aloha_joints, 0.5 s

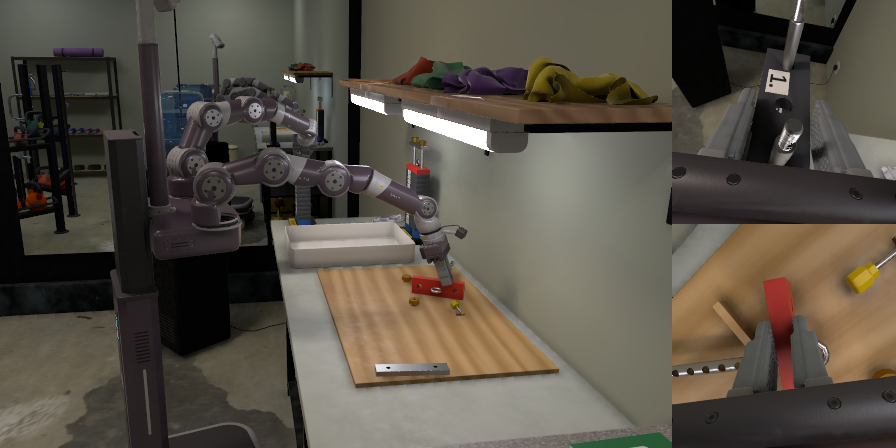R joints 16 74 16 26 -8 45 -145, 675 -386 66, 29 -19 -94, -71 -70 -8, 18. L joints 17 27 45 42 111 -51 97, 586 524 321, 22 83 -51, 96 -27 -2, 50. Torso joints 785. Base. Camera -277 -1707 662, 40 88 -26, 91 -41 0
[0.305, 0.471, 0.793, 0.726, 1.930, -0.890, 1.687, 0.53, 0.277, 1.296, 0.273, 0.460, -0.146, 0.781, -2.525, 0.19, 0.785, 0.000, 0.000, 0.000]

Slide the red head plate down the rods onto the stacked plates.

[0.301, 0.523, 0.854, 0.704, 1.852, -0.863, 1.806, 0.42, 0.278, 1.196, 0.303, 0.513, -0.136, 0.796, -2.531, 0.00, 0.785, 0.000, 0.000, 0.000]
